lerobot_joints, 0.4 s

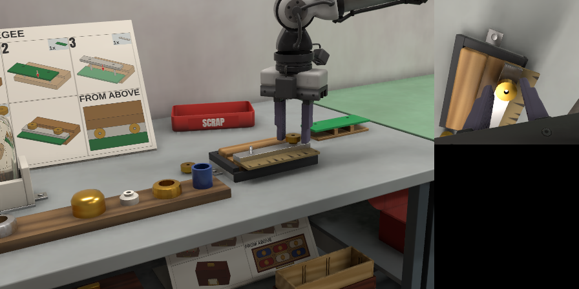R joints 31 97 -99 107 -86 80 119, 693 179 860, 1 0 -100, -69 -72 -1, 37. Torso joints 626. Base. Camera -120 494 1128, 93 -20 -31, -22 -97 -5
{"j1.pos": 31.1, "j2.pos": 96.8, "j3.pos": -98.5, "j4.pos": 106.7, "j5.pos": -86.0, "j6.pos": 79.6, "j7.pos": 118.6, "grip.pos": 34, "t1.pos": 625.6, "forward.pos": 0.0, "left.pos": 0.0, "turn_left.pos": 0.0}

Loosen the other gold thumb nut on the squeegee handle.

{"j1.pos": 30.7, "j2.pos": 98.0, "j3.pos": -99.5, "j4.pos": 106.5, "j5.pos": -85.3, "j6.pos": 78.7, "j7.pos": 155.8, "grip.pos": 34, "t1.pos": 625.9, "forward.pos": 0.0, "left.pos": 0.0, "turn_left.pos": 0.0}
